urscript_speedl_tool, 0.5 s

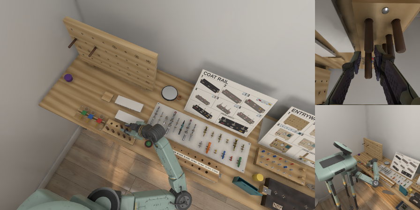R -110 1028 298, -65 71 29, -41 0 -91, 26. Base. Camera 1100, 6 92 40, 100 -7 0

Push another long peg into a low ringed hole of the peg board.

speedl(in_tool([0.000, 0.000, 0.001, 0.00, 0.01, 0.00]), a=5)
rq_move(255)
set_base([0.000, 0.000, 0.000])
